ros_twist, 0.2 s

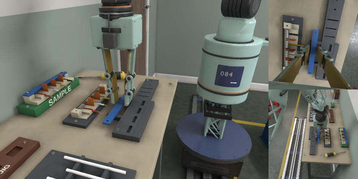R 676 -401 40, 0 0 -100, 2 100 0, 31. Base. Camera 1170 -202 336, -85 -27 -46, -29 96 -2

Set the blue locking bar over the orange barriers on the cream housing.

twist: {linear: {x: -0.001, y: -0.001, z: -0.005}, angular: {x: 0.00, y: 0.00, z: 0.00}}
gripper: {position: 0.031}
cmd_vel: {linear: {x: 0.000, y: 0.000}, angular: {z: 0.00}}
